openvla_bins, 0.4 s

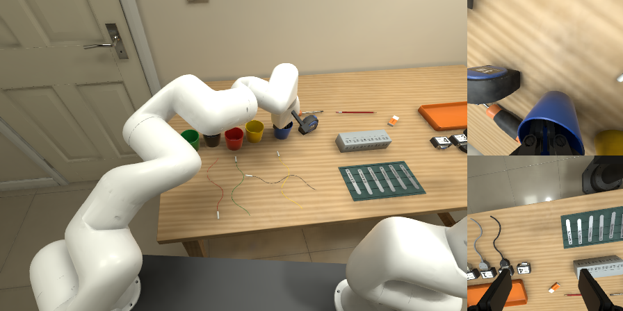R 697 -59 648, 0 61 79, -100 -3 3, 89. L 196 -117 909, 19 43 88, -76 63 -14, 5. Camera 699, 0 -61 -79

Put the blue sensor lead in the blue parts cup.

128 128 128 128 128 128 255 128 128 128 128 128 128 57
